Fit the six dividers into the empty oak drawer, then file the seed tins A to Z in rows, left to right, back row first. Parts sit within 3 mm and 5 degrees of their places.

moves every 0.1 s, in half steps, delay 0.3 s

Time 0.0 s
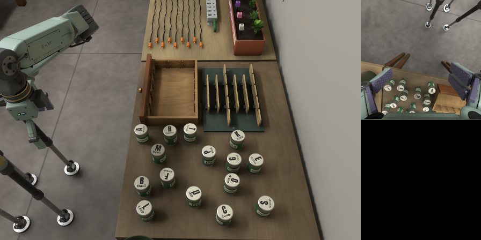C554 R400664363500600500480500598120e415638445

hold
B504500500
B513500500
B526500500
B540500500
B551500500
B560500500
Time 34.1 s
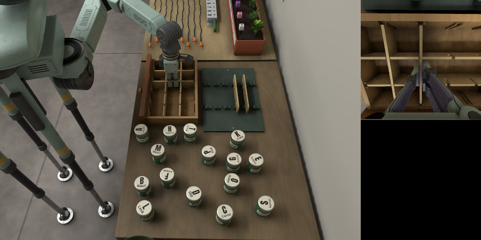C554 R485721457500600499498499400004e416657517

hold
hold
hold
hold
R500498500
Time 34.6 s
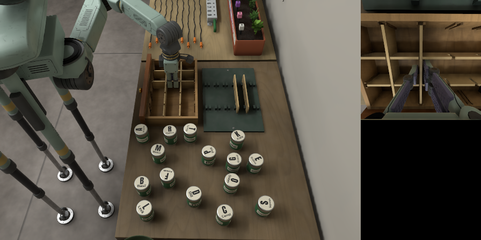C554 R485721457500600499498499400017e416657517

R500490500
R502476501
R504454500500504500500
R516448496500512500500
R544460489500532500500
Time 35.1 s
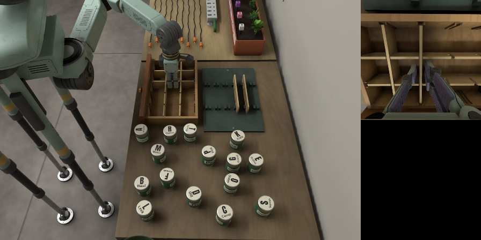C554 R485720457500600499498499400018e416657517

R577480483502552501506
R609492477503576499500
R629500472501590498500
R637502470501596498500
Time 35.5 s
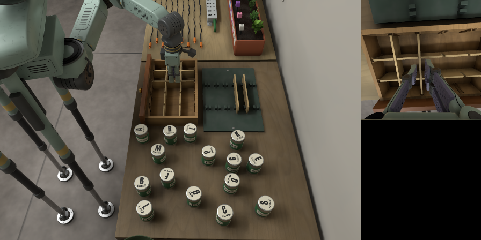C554 R489711457500600499488499401018e420654515

R638502471501598498500
R640500469501598498500
R633502472501594498500
R618502475501584498500
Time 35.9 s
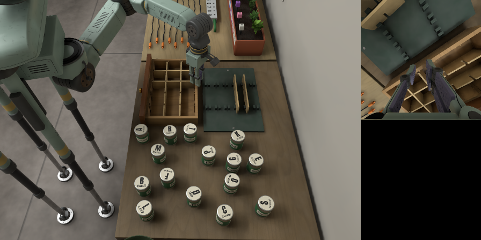C554 R514710451500600500434500425024e443658507

R596504480499568497500
R558508488500540496500
R531512495500522496500
R512510500
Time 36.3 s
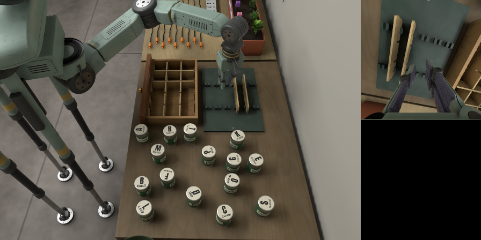C554 R541710445499600500402499482024e465662491

R503506499
R500502500
hold
hold
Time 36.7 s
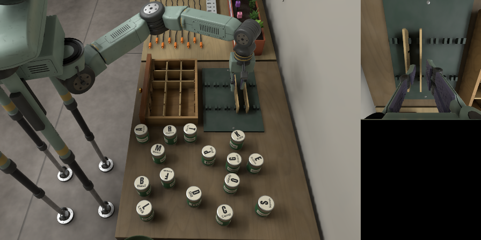C554 R549711444500600500400500502024e470663486

hold
R500504500
R500508500502500501500
R500518500
R500528500
